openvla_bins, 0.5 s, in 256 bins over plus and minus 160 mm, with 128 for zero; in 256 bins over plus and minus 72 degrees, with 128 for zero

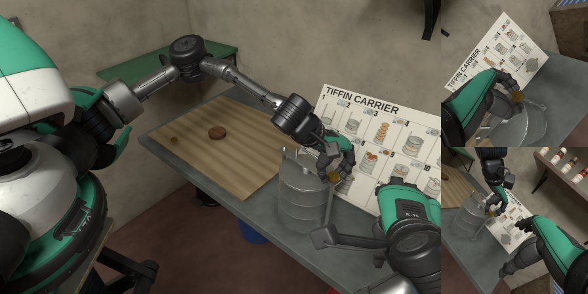R 264 128 499, 23 50 83, 30 -85 43, 96, tips 15 -12 123, 21 106 124, 4 106 125, -13 107 122, -28 104 102. L 260 65 705, 13 78 61, -92 33 -23, 29, tips 16 -26 124, 25 -70 126, 6 -69 126, -10 -41 57, -22 -41 52. Base. Camera 706, -10 -79 -60

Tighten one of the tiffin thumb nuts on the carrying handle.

128 128 128 128 128 128 255 128 128 128 128 128 128 128 128 128 128 128 128 128 128 128 129 128 126 117 47 64 46 127 124 128 127 133 128 128 134 127 128 129 136 128 129 134 128 128 128
